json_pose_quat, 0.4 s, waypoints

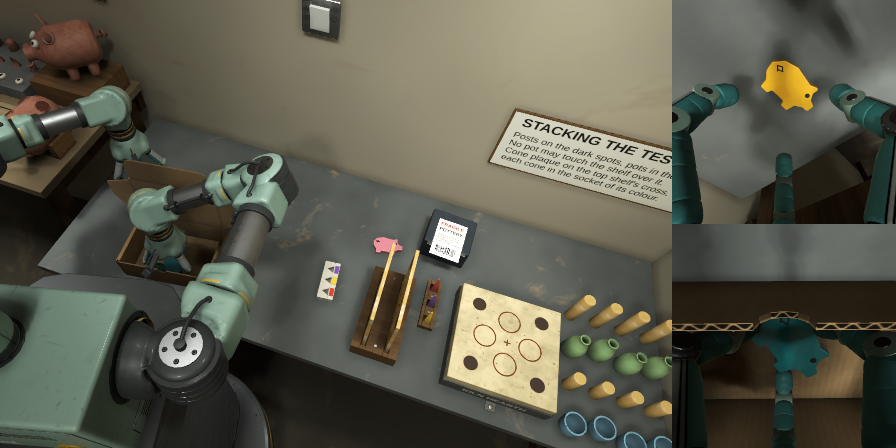R 387 -14 17, 0 1 -100, 60 80 1, 57, tips 0 -35 146, 32 18 146, -32 19 146. L 612 119 85, 0 0 -100, -89 45 0, 87, tips 0 51 147, 44 -25 147, -45 -26 147. Base. Camera -119 -399 1034, 55 -1 -84, 7 -100 6
{"right": {"position": [0.387, -0.014, 0.017], "rotation": [0.001, 0.317, 0.948, 0.004], "gripper": 0.057, "thumb": [0.000, -0.035, 0.146], "index": [0.032, 0.018, 0.146], "middle": [-0.032, 0.019, 0.146]}, "left": {"position": [0.612, 0.119, 0.085], "rotation": [0.001, -0.524, 0.852, -0.001], "gripper": 0.087, "thumb": [0.000, 0.051, 0.147], "index": [0.044, -0.025, 0.147], "middle": [-0.045, -0.026, 0.147]}, "base": [0.000, 0.000, 0.000]}

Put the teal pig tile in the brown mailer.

{"right": {"gripper": 0.070, "thumb": [0.000, -0.042, 0.146], "index": [0.038, 0.022, 0.146], "middle": [-0.039, 0.022, 0.146]}, "left": {"rotation": [0.001, -0.524, 0.852, 0.000], "thumb": [0.000, 0.052, 0.147], "index": [0.045, -0.025, 0.147]}}
